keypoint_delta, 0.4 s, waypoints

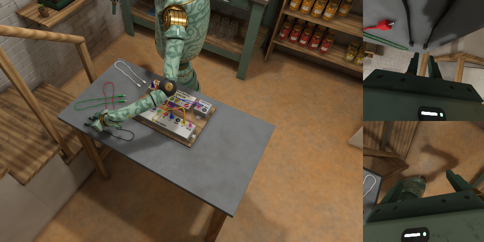R -440 997 1629, -21 98 -3, -15 -1 99, 110. L -467 1146 812, -76 58 31, -38 -1 -93, 24. Base. Camera 1195, 0 81 58, 100 0 0

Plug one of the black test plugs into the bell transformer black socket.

R500500500 L480508506 B500500500
